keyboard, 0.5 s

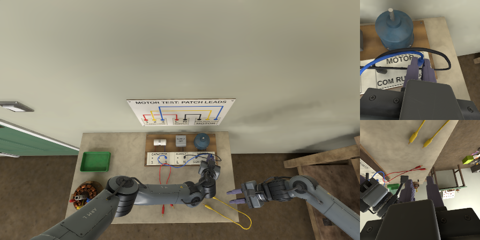R 231 820 -50, -70 70 -16, 22 0 -97, 26. L 162 899 132, 23 71 67, 95 0 -32, 11. Base. Head 0 69. Camera 1807, 0 93 36, 100 0 0

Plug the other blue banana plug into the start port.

L> f6 x11
